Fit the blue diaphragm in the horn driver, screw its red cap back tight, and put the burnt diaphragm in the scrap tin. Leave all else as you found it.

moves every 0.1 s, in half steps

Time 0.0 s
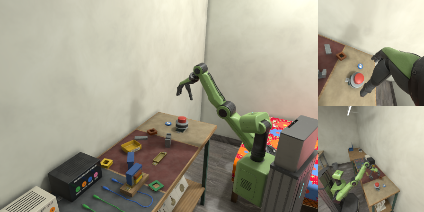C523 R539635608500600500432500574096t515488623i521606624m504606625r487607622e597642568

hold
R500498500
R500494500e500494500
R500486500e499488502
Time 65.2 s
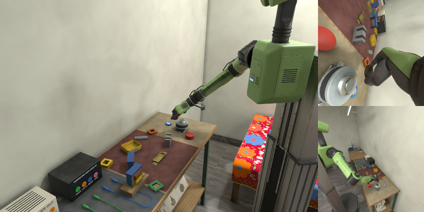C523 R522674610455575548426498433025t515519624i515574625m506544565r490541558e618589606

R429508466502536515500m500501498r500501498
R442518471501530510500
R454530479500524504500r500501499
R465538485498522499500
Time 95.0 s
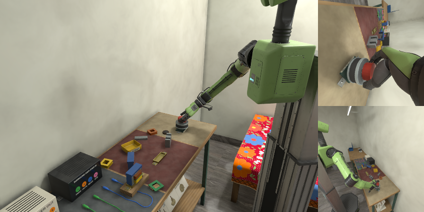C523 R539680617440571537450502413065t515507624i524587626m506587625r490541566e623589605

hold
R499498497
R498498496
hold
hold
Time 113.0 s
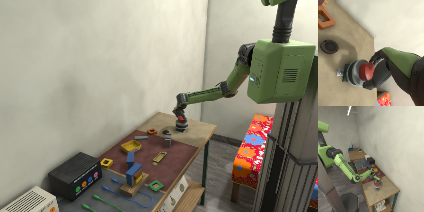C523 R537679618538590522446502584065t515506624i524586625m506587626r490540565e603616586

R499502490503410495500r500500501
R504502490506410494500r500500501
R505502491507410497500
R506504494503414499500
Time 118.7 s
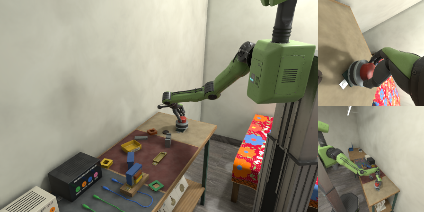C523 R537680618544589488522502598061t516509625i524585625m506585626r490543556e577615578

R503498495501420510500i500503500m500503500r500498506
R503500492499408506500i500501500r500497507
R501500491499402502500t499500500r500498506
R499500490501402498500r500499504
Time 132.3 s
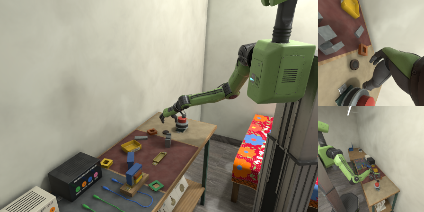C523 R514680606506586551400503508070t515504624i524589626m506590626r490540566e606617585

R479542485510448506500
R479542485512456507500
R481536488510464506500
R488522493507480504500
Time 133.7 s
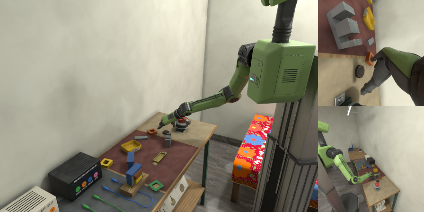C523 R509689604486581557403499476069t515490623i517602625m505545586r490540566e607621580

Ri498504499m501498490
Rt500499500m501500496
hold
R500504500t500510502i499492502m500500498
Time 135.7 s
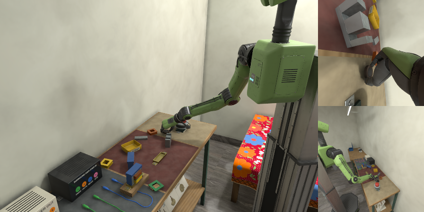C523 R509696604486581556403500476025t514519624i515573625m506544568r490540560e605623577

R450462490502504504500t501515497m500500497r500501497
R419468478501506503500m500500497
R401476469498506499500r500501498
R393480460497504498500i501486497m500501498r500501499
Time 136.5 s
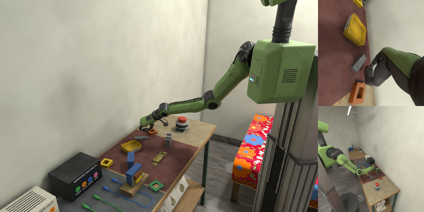C523 R473685589489583554402500479025t514519624i515573625m506545563r490542556e572623560

R456502465496496500500
R474506477
hold
R499500497
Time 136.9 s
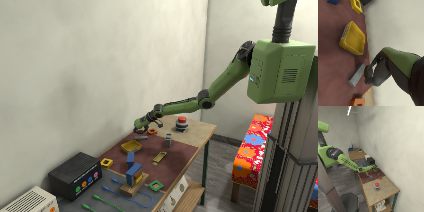C523 R467686584488585552403500477025t514519624i515573625m506545563r490543556e564620556

R500498500500500500500
hold
B500500507
B500500522
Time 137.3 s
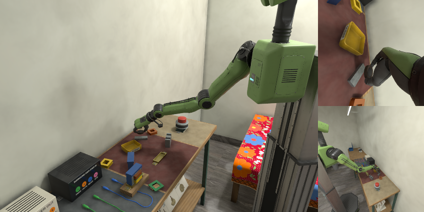C523 R466686583488585552403500477025t514519624i515573625m506545563r490543556e564620556

R499500497 B500500539
B500500547
R498500496 B500500544
B500500529
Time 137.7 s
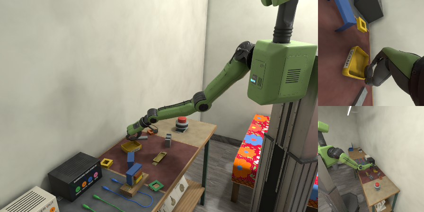C523 R456686561481585550407500464025t514519624i515573625m506545563r490543556e556620546

hold
R503500507
hold
hold
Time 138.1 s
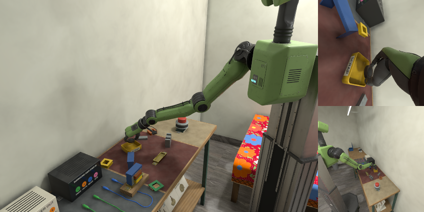C523 R455686559480585549407500463025t514519624i515573625m506545563r490543556e555620545

hold
hold
hold
R495512497504494500500
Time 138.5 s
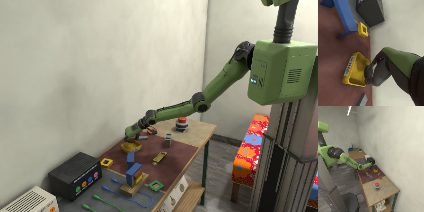C523 R455686559480585549407500463025t514519624i515573625m506545563r490543556e555620545

R493524493506488501500
R493534493506488501500
R497536498503492502500
R500530500
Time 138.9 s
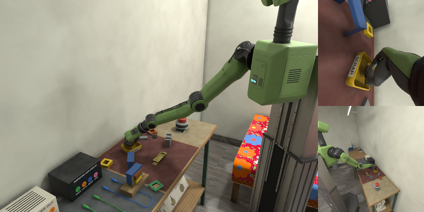C523 R453693558476582551410501456025t514519624i515573625m506545563r490543556e550617542

R503522499499498502500
R501510498
hold
R500500500
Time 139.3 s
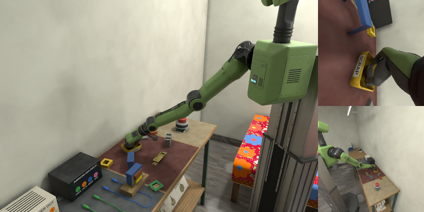C523 R453695558475582551410500455025t514519624i515573625m506545563r490543556e548615541

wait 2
Rt500511498i501489498
Rt500504500i500496500
R500498500t500499500i500501500
Rt500498500i500502500
Rt500498500i500502500
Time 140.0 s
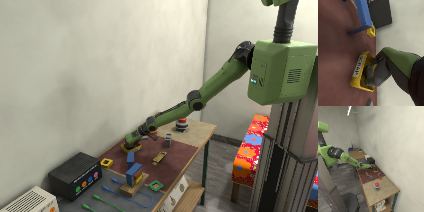C523 R453695558475582551410500456028t514517624i515575625m506545563r490543556e548615541

hold
hold
Ri500501500m500499504r500499503
R500496500t501500500m500500506r500499505
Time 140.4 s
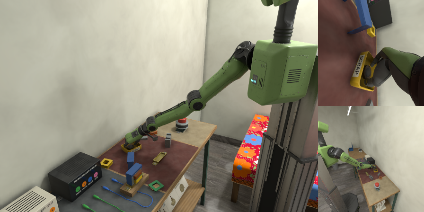C523 R453695558475582551410500456030t514516624i515576625m506544564r490543556e548615541

R500480500501500498500m500500506r500499506
R500460500502502497500m500500506r500499506
R500434500502502501500i500501500m500499505r500499505
R501422498502502504500m500499504r500499504
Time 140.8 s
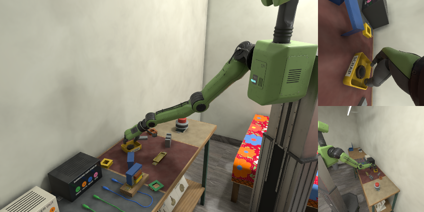C523 R453687558476582552410501457030t515516624i515577625m506544572r490541564e554620544

R503446499
Rm500500501
hold
hold
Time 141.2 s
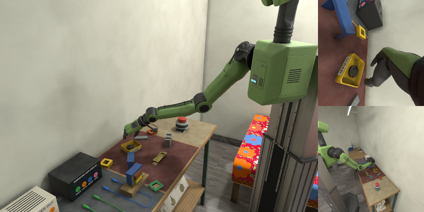C523 R453680558475581553410500457030t515516624i515578625m506543574r490540566e557621546

hold
hold
R522482495t500492500i500508500
R545464488t500483500i500517500
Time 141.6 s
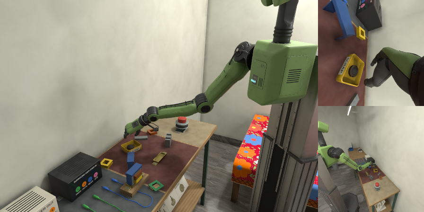C523 R456678557475581553410500457035t515512624i515582626m506543574r490540566e559622547

R562452487t500483500i500517500
R566448489
R560454487500500500500
R550462488
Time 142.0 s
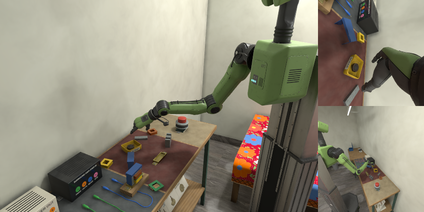C523 R470667554475581553410500457057t515498624i515596626m506543574r490540566e573627555

R540470492
R530478493
R517488496
hold
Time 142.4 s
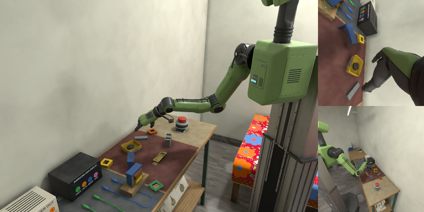C523 R475663553475581553410500457057t515497624i515596626m506543574r490540566e579627558

hold
hold
hold
hold
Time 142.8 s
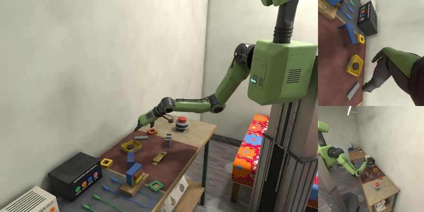C523 R475663553475581553410500457057t515497624i515596626m506543574r490540566e579627558

hold
hold
R499500502
hold
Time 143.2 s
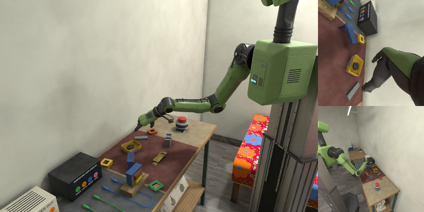C523 R475663553475581553410500457057t515497624i515596626m506543574r490540566e578627558

hold
R500500500500500500500
done
